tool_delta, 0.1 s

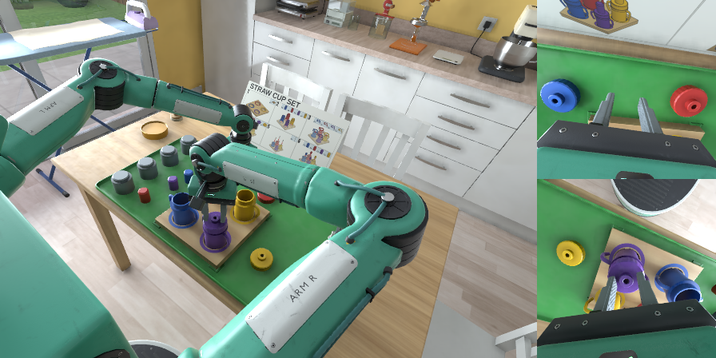R -82 588 486, 0 100 0, -100 0 4, 34. L -35 666 765, 1 100 -1, 79 -1 -61, 40. Base. Camera 721, 7 67 74, 99 -10 0

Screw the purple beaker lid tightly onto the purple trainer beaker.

R500500501500500443500 L500500500 B500500500
